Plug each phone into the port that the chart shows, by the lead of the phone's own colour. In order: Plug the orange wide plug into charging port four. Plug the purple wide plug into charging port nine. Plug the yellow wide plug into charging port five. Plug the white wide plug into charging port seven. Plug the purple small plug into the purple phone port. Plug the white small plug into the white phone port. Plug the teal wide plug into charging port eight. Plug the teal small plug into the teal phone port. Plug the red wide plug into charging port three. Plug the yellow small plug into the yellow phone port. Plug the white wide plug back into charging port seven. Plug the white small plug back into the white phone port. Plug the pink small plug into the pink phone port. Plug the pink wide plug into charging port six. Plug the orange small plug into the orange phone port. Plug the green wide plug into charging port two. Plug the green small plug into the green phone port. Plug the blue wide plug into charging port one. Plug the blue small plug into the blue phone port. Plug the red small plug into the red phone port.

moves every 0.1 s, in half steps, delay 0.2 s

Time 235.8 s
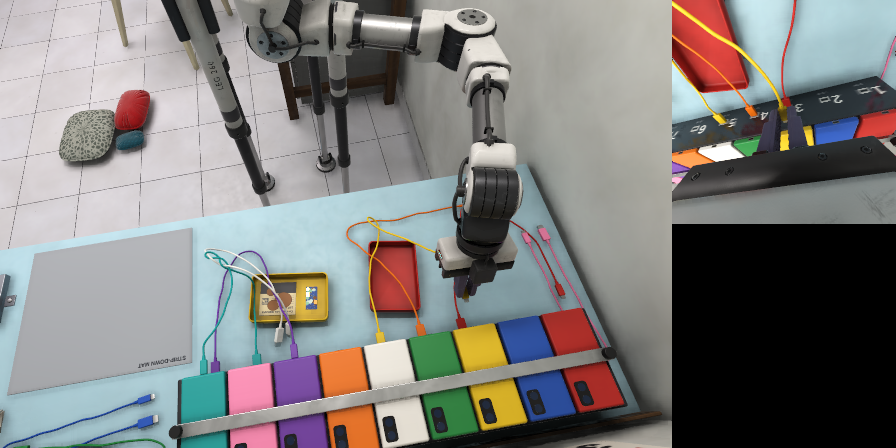C564 R552670296506595471599499516011e555626402

Re498498490
hold
R498500499
hold
hold
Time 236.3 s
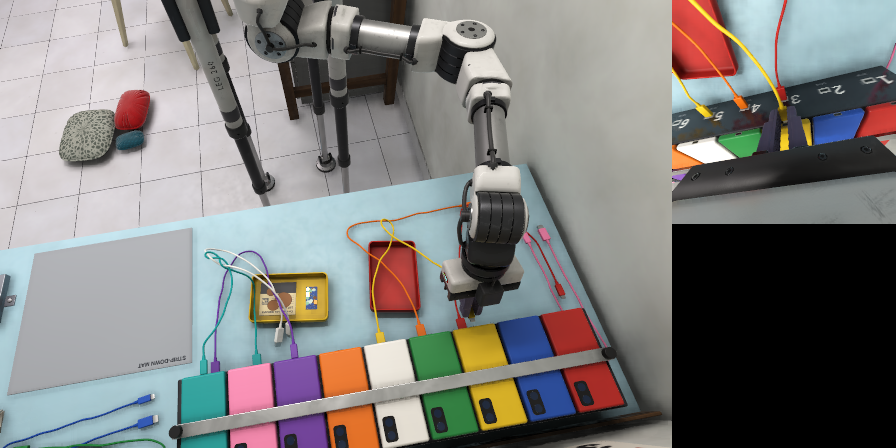C564 R553670292507595471599498517011e554625399

hold
R499500496
R498500490
R499500488
R501500487
R503500487
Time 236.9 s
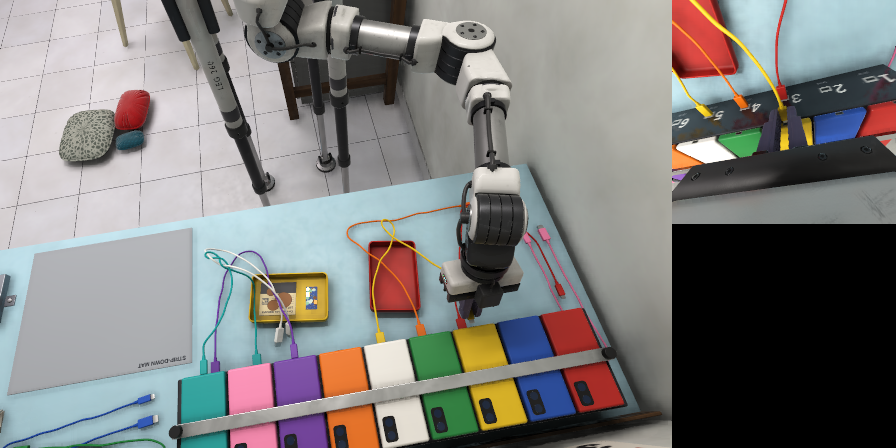C564 R553671291507595471599498516011e554625398

R502498485500500500500
R504500483
R503500481
hold
hold
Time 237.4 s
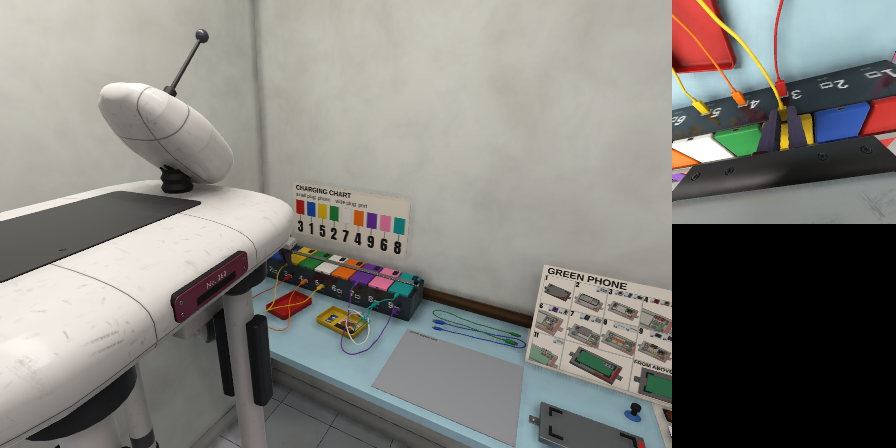C520 R452663581512596526413498549011e387617498

R502500504
R500500500
R500500497
hold
hold
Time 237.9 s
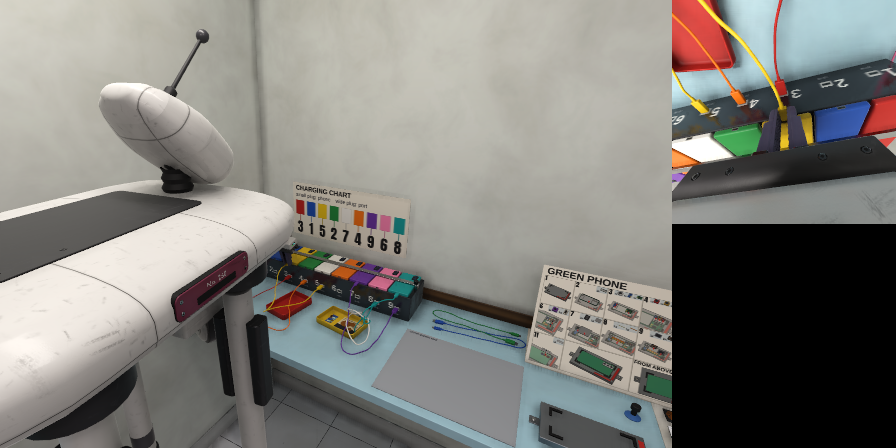C520 R452663581513596526413498549011e386618498

R501498498498500499514
R501498498498500499512
hold
hold
hold
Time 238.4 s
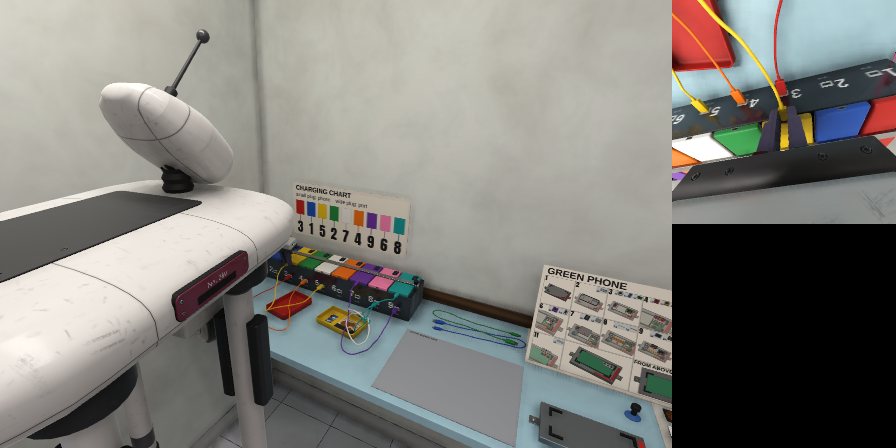C520 R452663581513595527413499548011e386618497

R497500500
R497498500
R496482492e494486498
R496462479500500500512
R507450455499498502500
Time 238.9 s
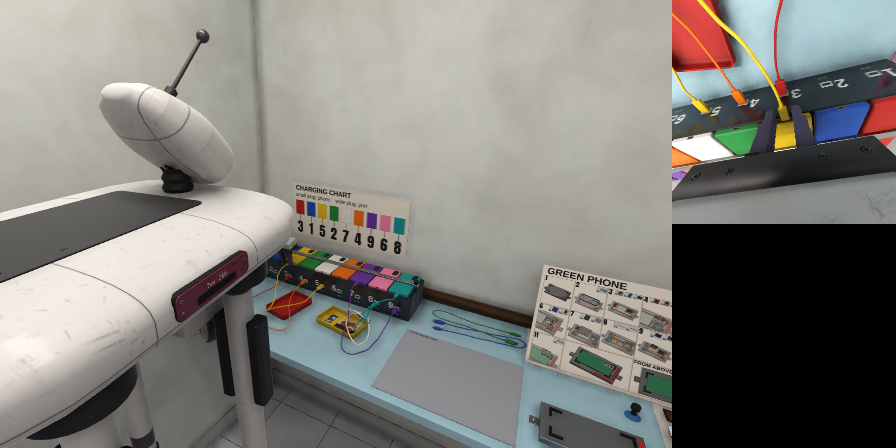C520 R452662581513595527413499549023e386618497

R523448427496496502500e483468487
R538448408496494502500e484462485
R547450400496492502500e491460488
R558464398496492502500e506468499
R568472401493490502500e514472508
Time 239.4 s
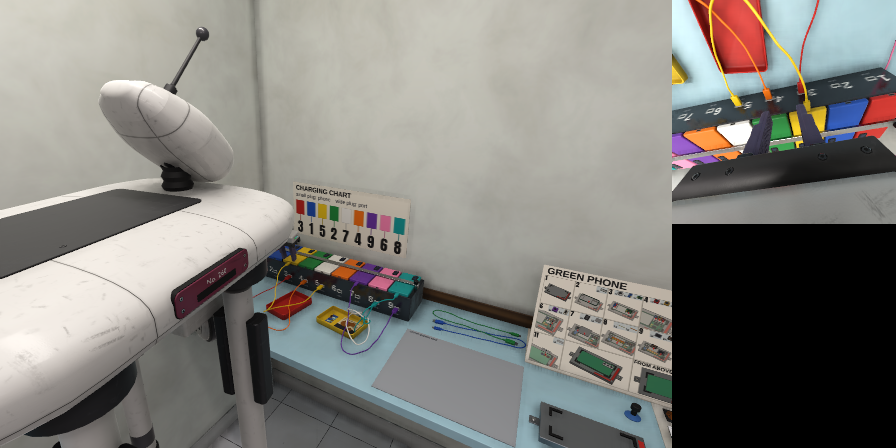C520 R457650565511596526411498546035e382610494

R577484403493490502500e527476518
R583492405493488502500e539478525
R586494407494488501500e551476529
R583496408494488501500e555476530
R583496408494490501500e562474530
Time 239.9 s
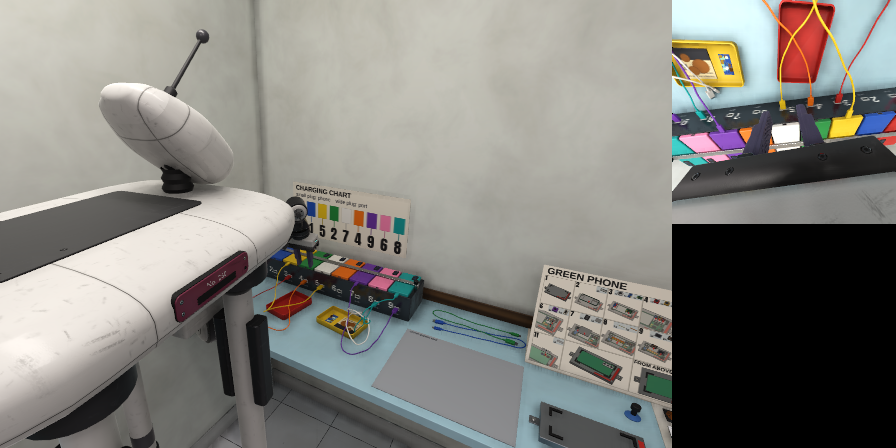C520 R479644538507597523407498536035e389602498

R582496409494490501500
R580502415493488502500
R574508423494488501500
R568516431494490501500e573490523
R562520439496490502500e571490519
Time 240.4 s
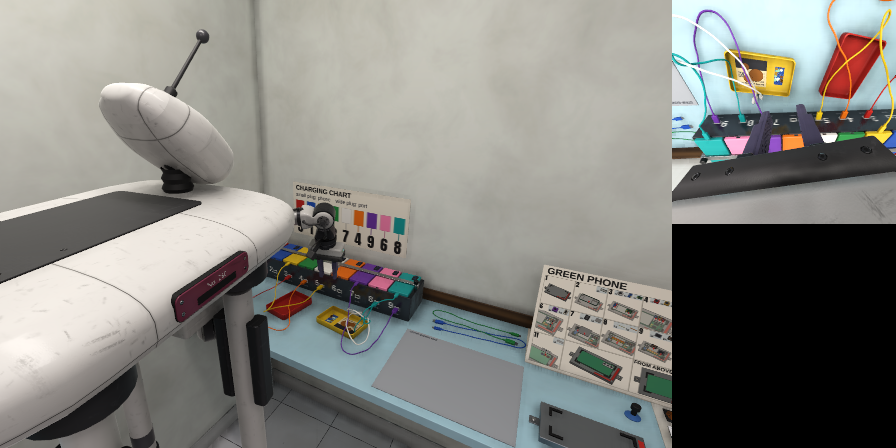C520 R498644518504598520404498527035e403597505

R558524444496490502500e571494516
R557528448496490499500e567502514
R548526456496492499500
R537518465497494500500
R520510480
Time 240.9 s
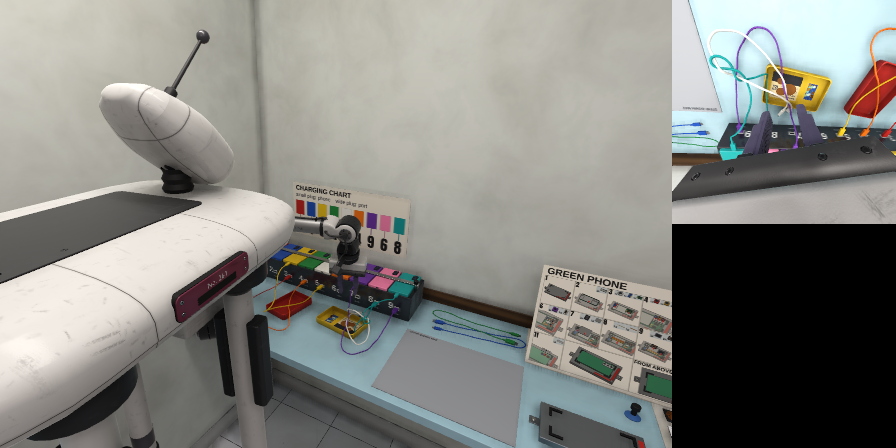C520 R513650503501598517402498518035e422595510

hold
hold
hold
hold
R499502502500492500489
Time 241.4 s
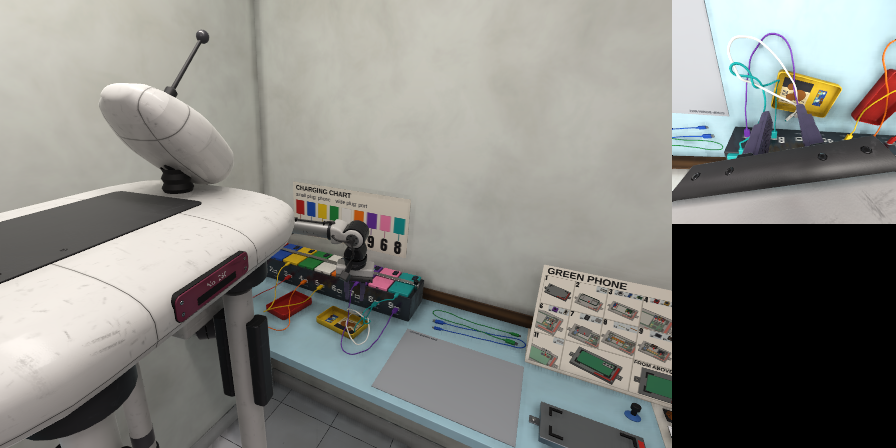C520 R517652499501599517401498516035e429596511

R499506502500482500500
R499508504500472500500
R499510504500466500500
R499510504500464500500
R499510504502464501500e511490499
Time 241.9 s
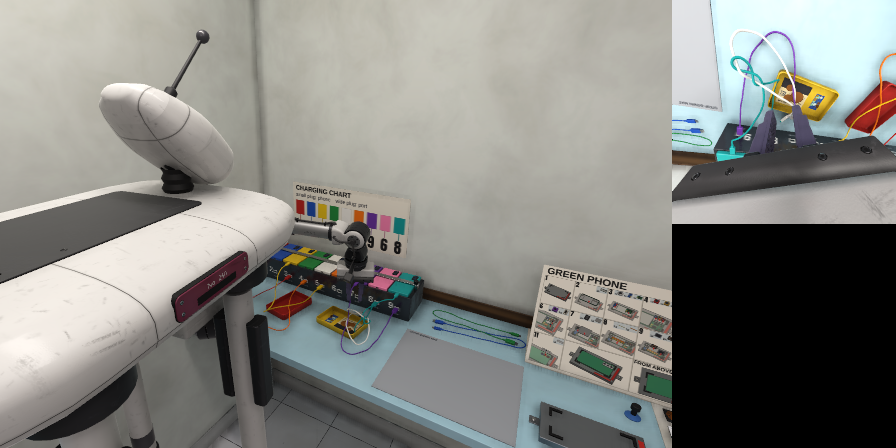C520 R517653500499599517400498501024e429596511

R499510504502464501500
R498510503502464501500
R498510503500464500500
R498510503500466500500
R499516504500468500500
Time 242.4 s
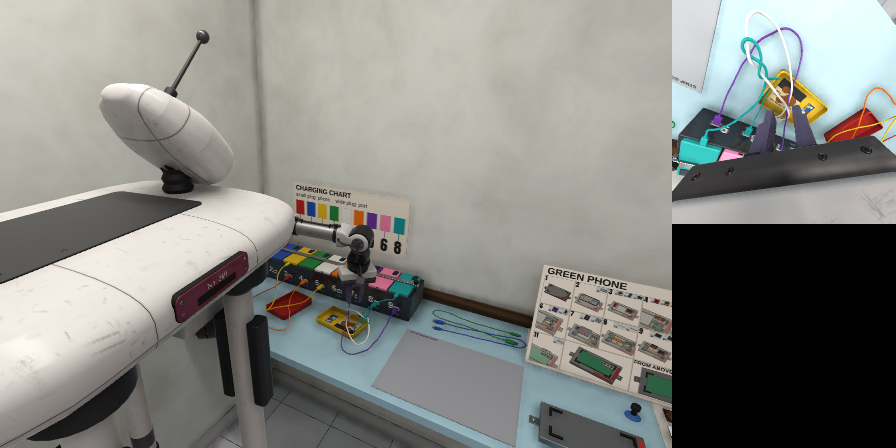C520 R516655501493598517405498469024e432595511

R499524504502472501500
R499534502502482501500
R500538500500494500500e506510502
R501540498
R500534500
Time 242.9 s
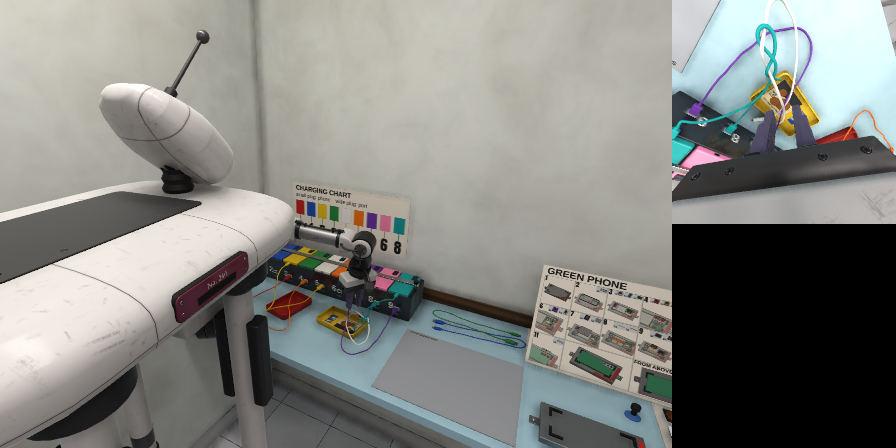C520 R516661502489598515414498448024e434597511

R498522499
hold
R500500500
R500498500500500500476
hold
R500500500
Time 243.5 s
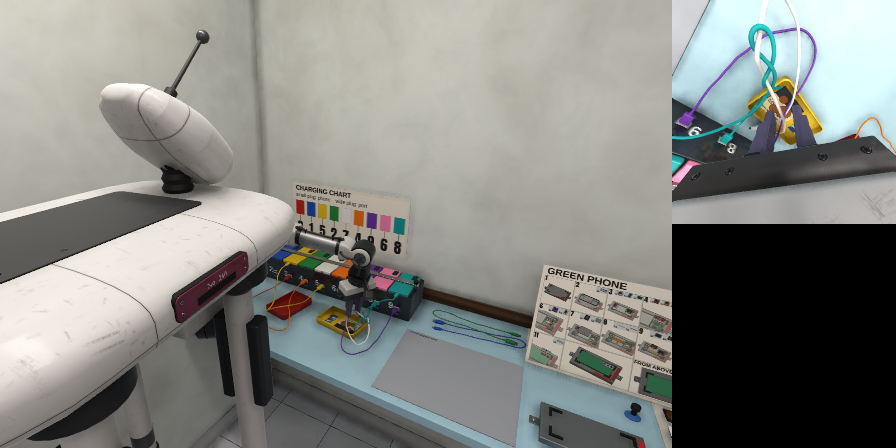C520 R516667502489598515414499449024e435600512

hold
hold
hold
hold
hold
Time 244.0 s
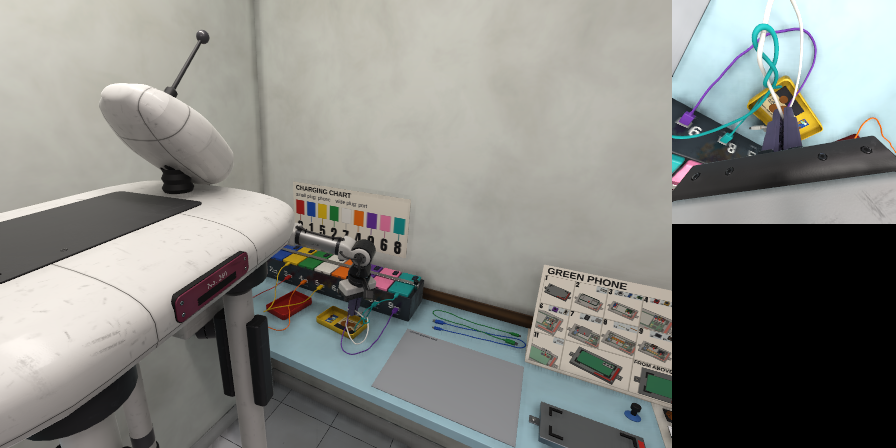C520 R516667502489598515414499449002e435599512

hold
R494490511501490498500
R486478522501482498500
R477468530503476500500
R476466532502472501500
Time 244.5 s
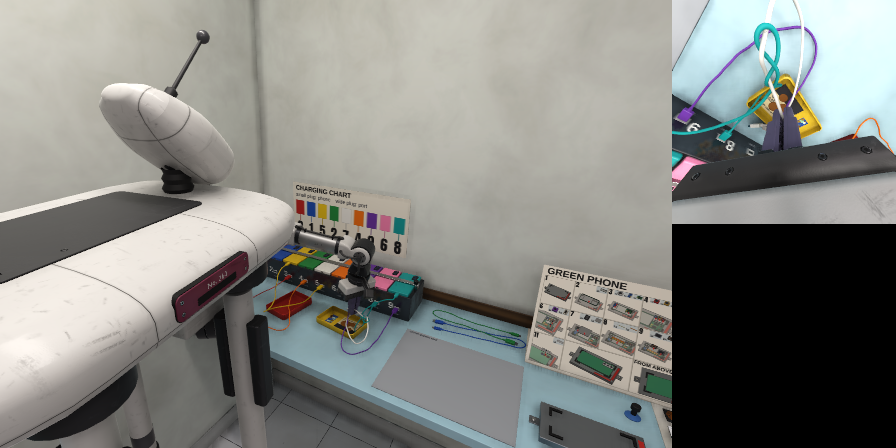C520 R515666503489598515416499445002e434599512

R476468532500470500500
R477470530499470502500
R478472526499472502500e485480493
R483474522500472500500e488478493
R485478516500470500500
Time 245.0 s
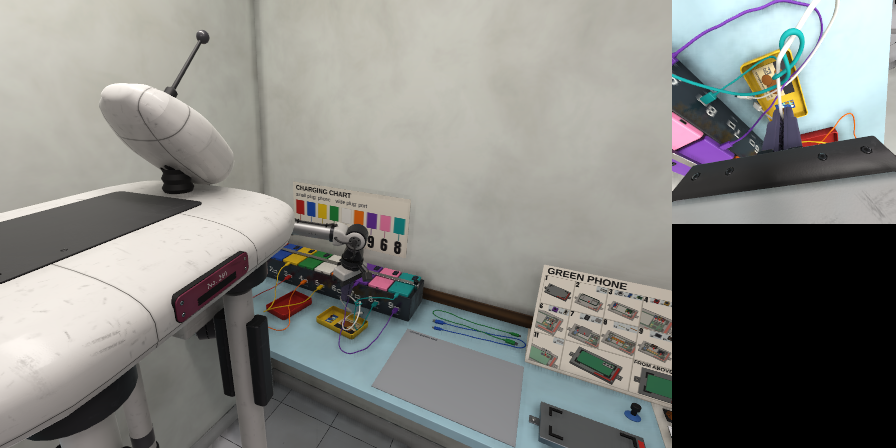C520 R509657511485598512434499424002e427595510

R487480513500470500500
R487482513500472500500
R487482513500472500500
R489480511499470502500
R489480511499472502500
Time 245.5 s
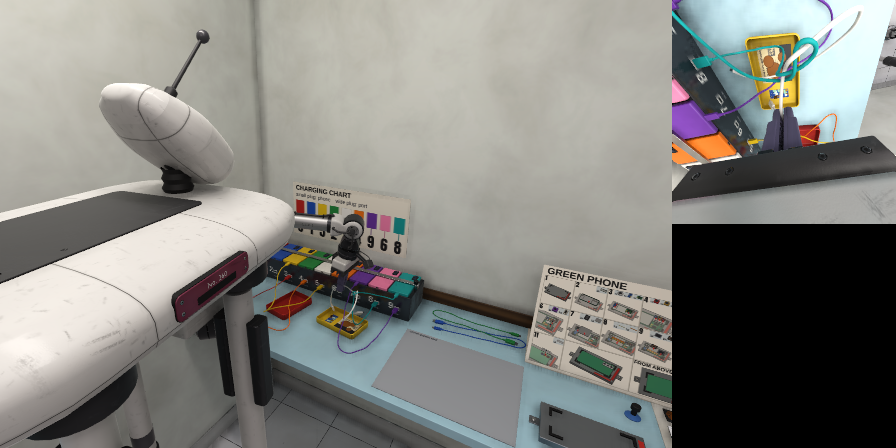C520 R505652515483598508456500410002e425591509

R490484510500474500500
R491488508502478501500
R495492506
R499496502500496500500
R500500500
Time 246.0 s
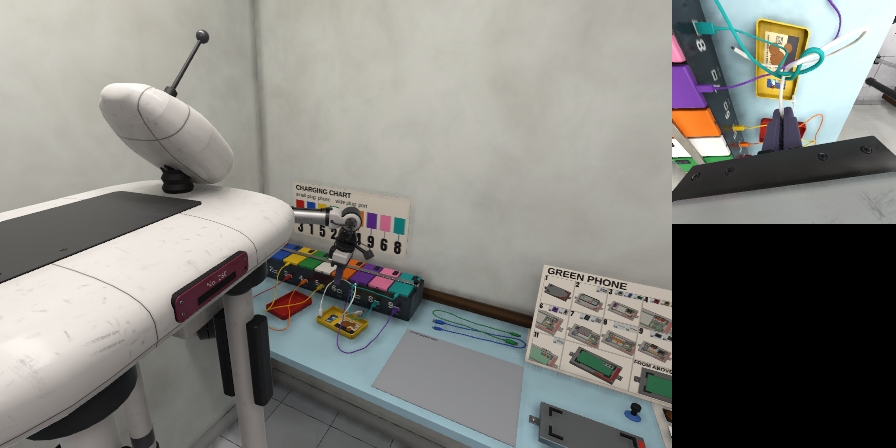C520 R503648517481598505475500403002e424590508

hold
hold
hold
hold
hold
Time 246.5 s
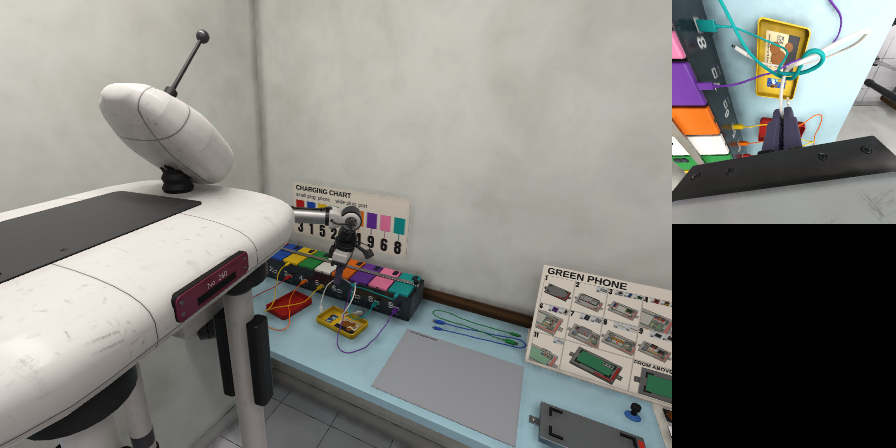C520 R503648517481598504476500403002e424590508

hold
hold
hold
hold
hold
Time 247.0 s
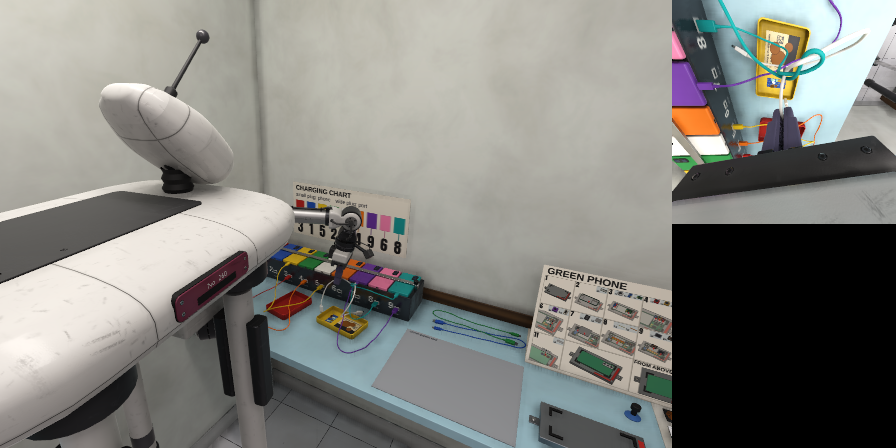C520 R503648517481598504476500403002e424590508

hold
hold
R497500485
R494502468e491490496
R492502458
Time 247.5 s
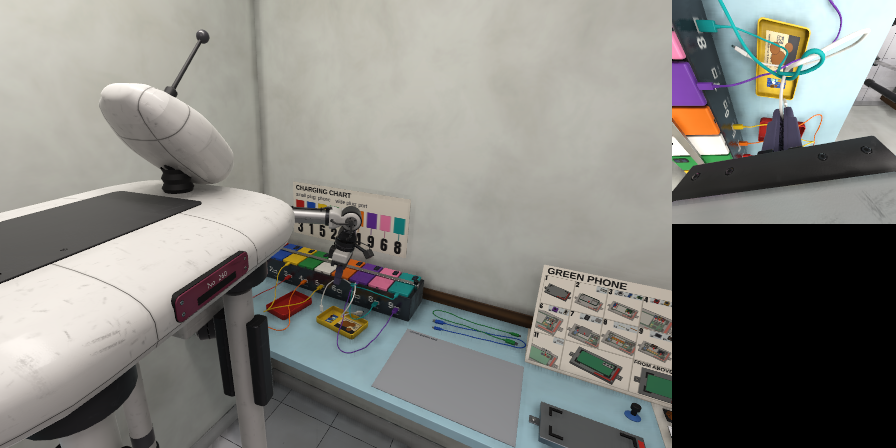C520 R503648517481598504476500403002e424590508

R491504456e492486494
R491506456500500500500e492460484
R492508458e499424469
R493516470e506428469
R496526479e508448476
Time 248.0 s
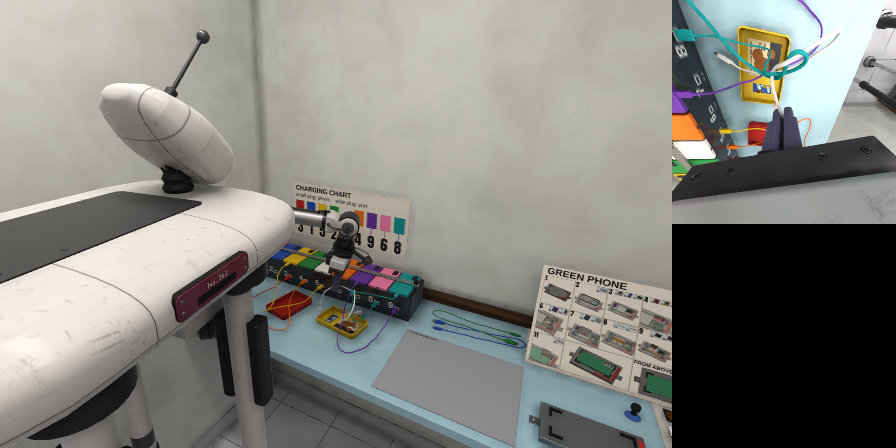C520 R501649507481598505475501403002e422585506

R500534487e513464483
R501536488500498500500e522466484
R506532489498498499500e524468485
R504520491498498499500e517480491
R502508497e506492495
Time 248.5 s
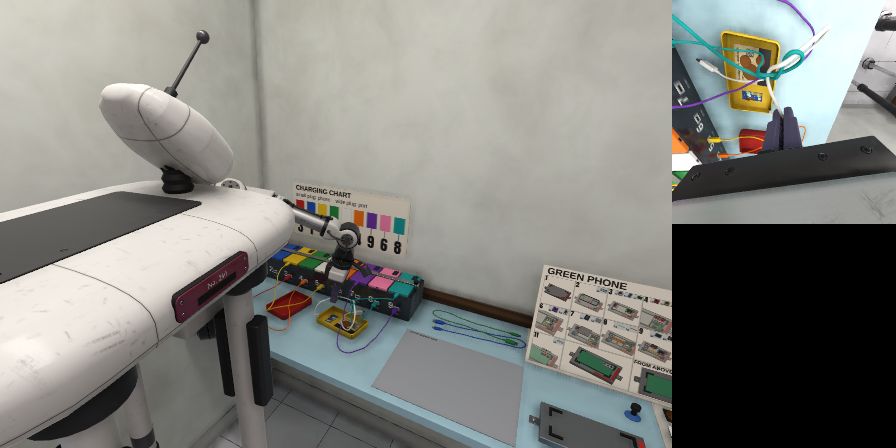C520 R501657501481598505476500403002e426569499

hold
hold
hold
R501484498500506500500e494508505
R504468498500510500500e487518510
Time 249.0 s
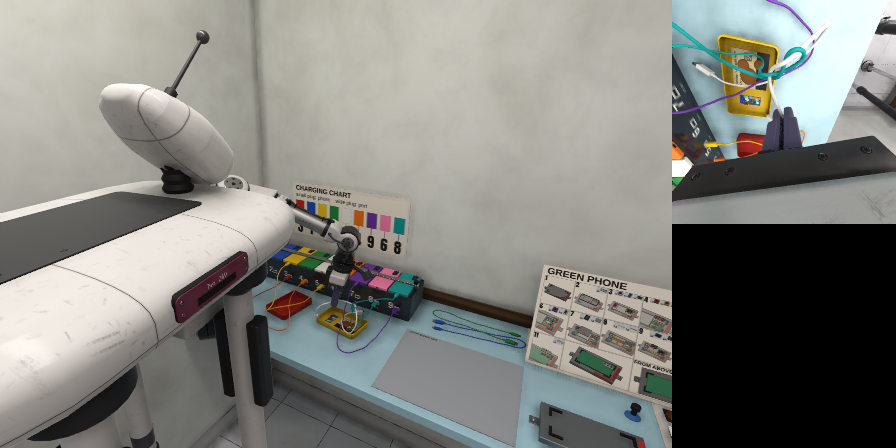C520 R501658501482598504477500403002e427568499

R505460496503514500500e485524513
R506462495503516500500e487528513
R507470488502518501500e495532516
R508480483500520500500e498536519
R507490480500520500500e502532517
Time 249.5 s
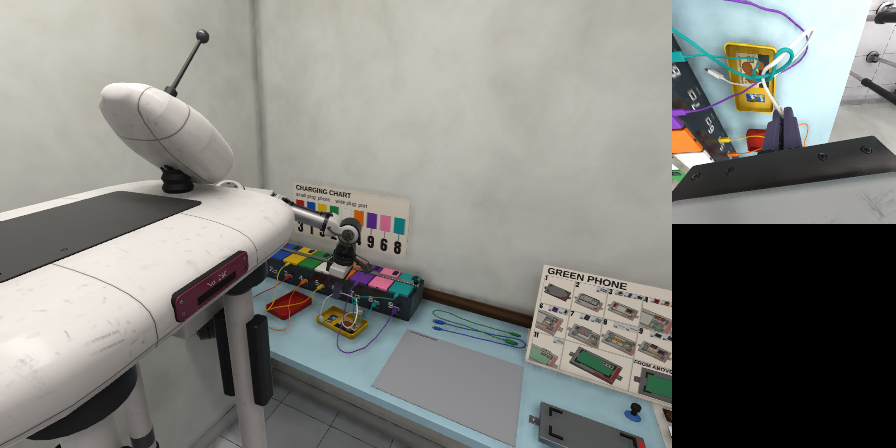C520 R502650500483598508465501406002e424575502

R506496482500518500500e506524512
R504498488e505514506
hold
hold
R500500500
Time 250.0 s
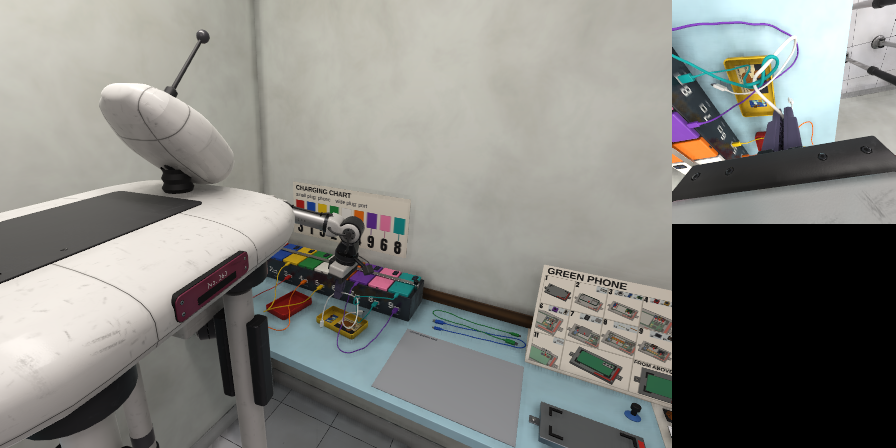C520 R504648496484598510454501411002e425580505

hold
hold
hold
hold
hold
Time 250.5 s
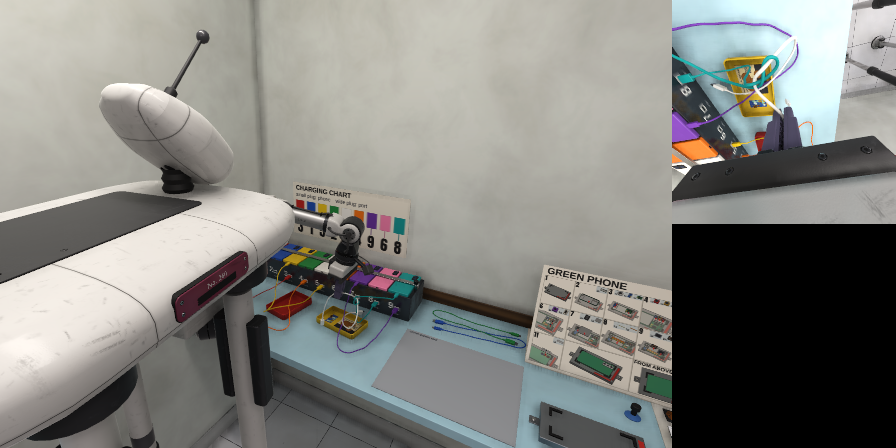C520 R504648496484598509454501411002e425580505

hold
hold
hold
hold
hold
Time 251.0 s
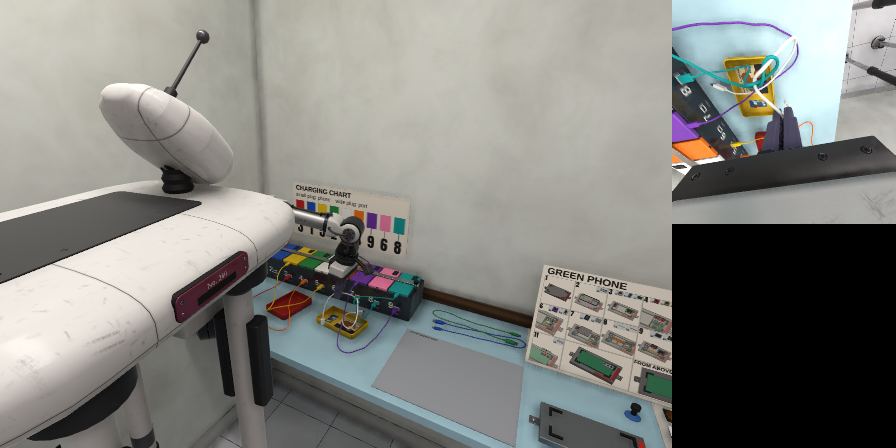C520 R504648496484598509454501411002e425580505

R501512498500502500500
R501526498
R502534497500502500500
R501534496500502500500
R503536490500504500500
R508536483500504500500
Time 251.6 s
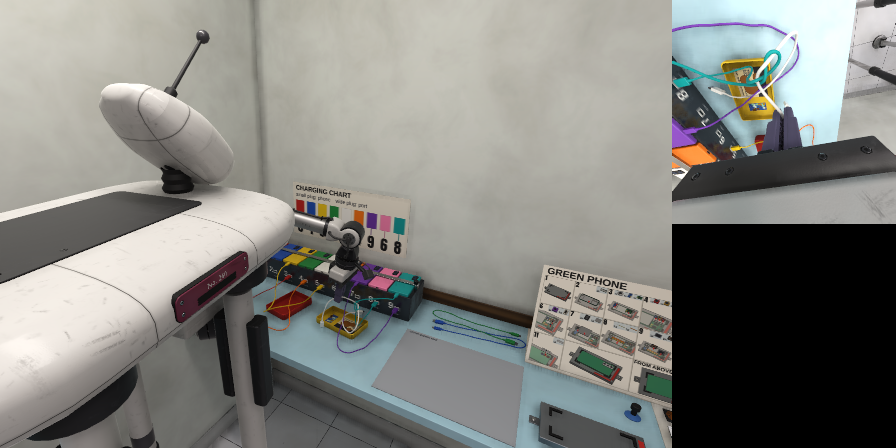C520 R504653496484598510454501411002e426582506

R511536479500504500500
R510534477500504500500
R508534476500504500500
R511534476500504500500e525504504
R511532476e530476493
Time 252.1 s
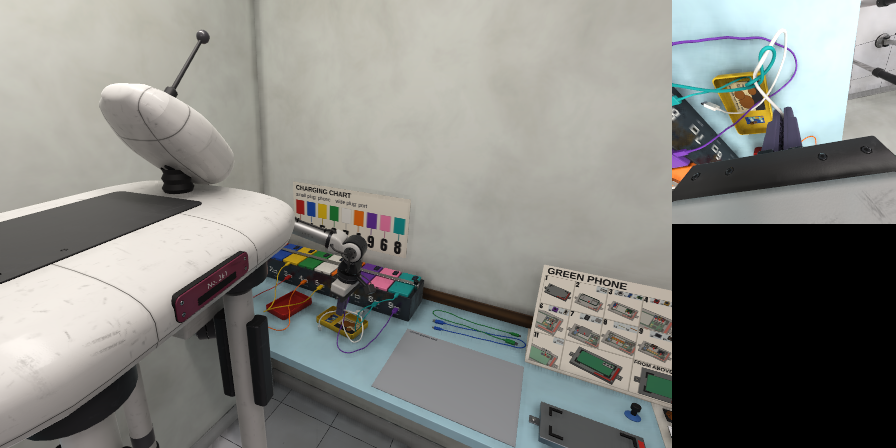C520 R506662492484598510450501413002e430586508

R507528480500502500500e531454483
R504516488e518464486
R502506497e508484493
hold
hold
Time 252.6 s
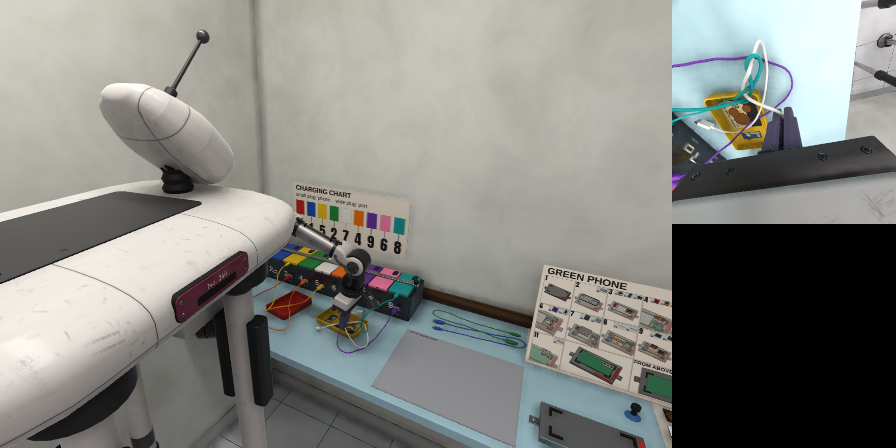C520 R508669487484598511449501414002e437581506

hold
hold
hold
R500500500500502500522
hold
R500500500500500500500
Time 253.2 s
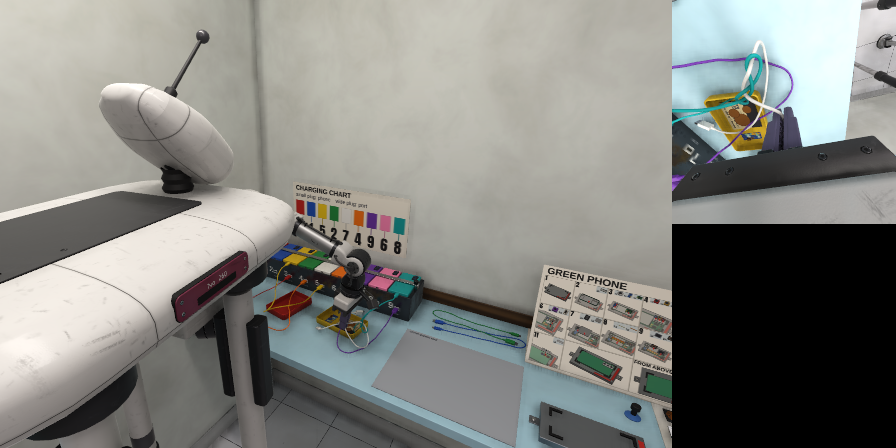C520 R508669487484598511449501414002e437580506

hold
hold
hold
hold
hold
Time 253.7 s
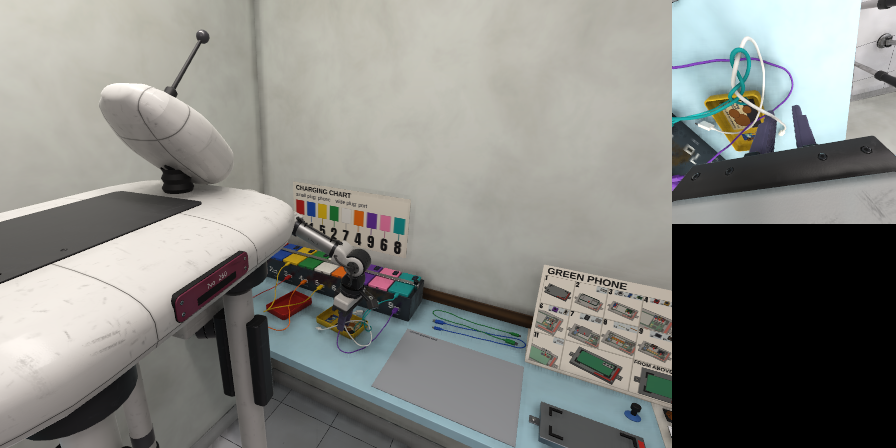C520 R508669487484598511448501414024e437581506

hold
hold
R500490500e493504502
R500472500e486512505
R498454499500502500500e480524510
R499444502500504500500e480526510
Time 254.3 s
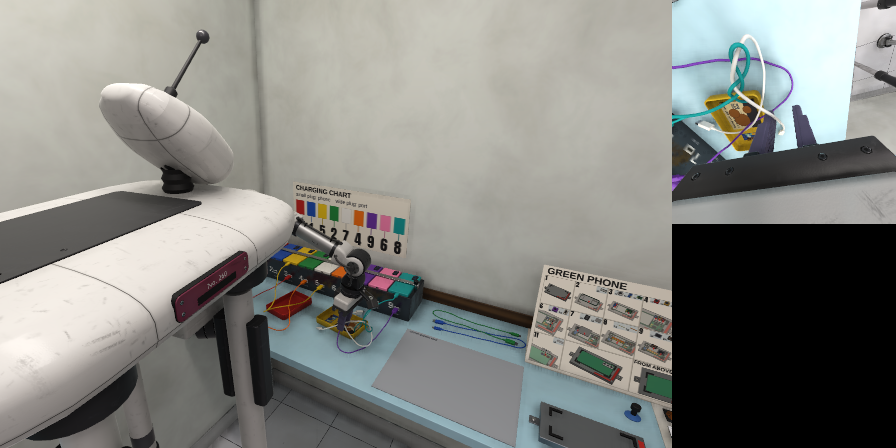C520 R508669487484598511448501414024e436581506

R498448503500514500500e481514505
R495462504500528500500
R490478503500540500500
R493488502500546500500
R492490504502548501500
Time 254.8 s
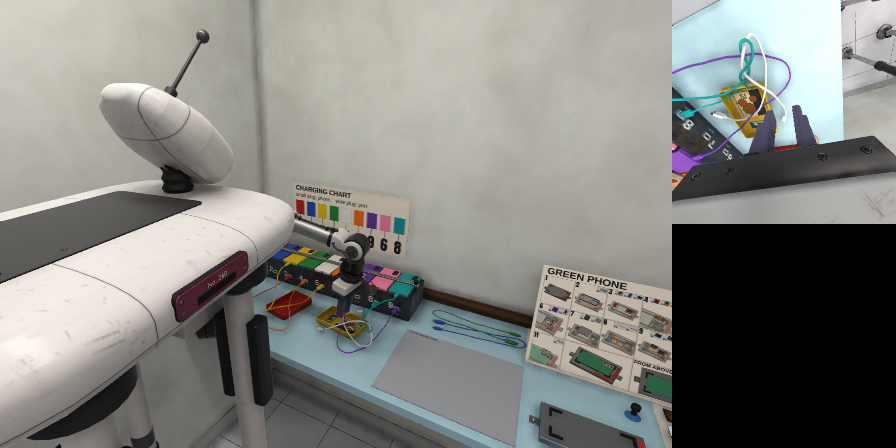C520 R508657487485598512440501420024e431585507

R492490504503546500500
R492490504501546498500e474502498
R492492504500546500500e474504498
R492492504500548500500e474506498
R492490504500548500500
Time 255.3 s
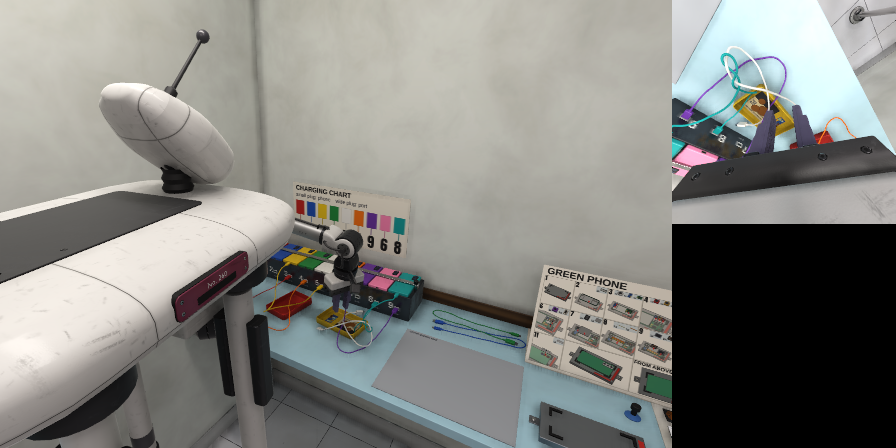C520 R506654488492598517413501451024e426586507

R492490504501546498500
R493490502501544498500
R493492502500540500500
R495494504500532500500
R496498502500520500500
